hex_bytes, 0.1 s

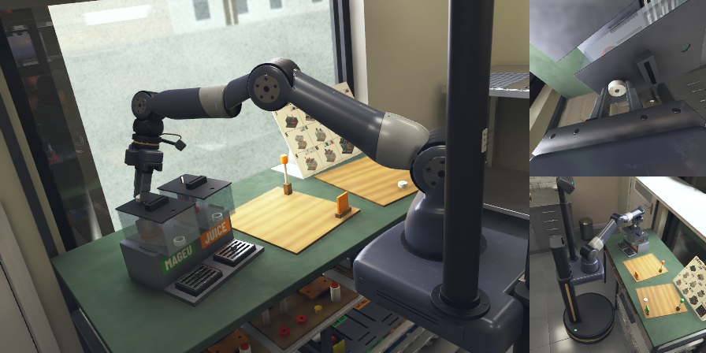R -367 397 983, -27 94 -21, 61 0 -79, 28. Base. Camera 620, -5 37 93, 99 13 0

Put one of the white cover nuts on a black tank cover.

7FA7FF7F8800800800A22800800800
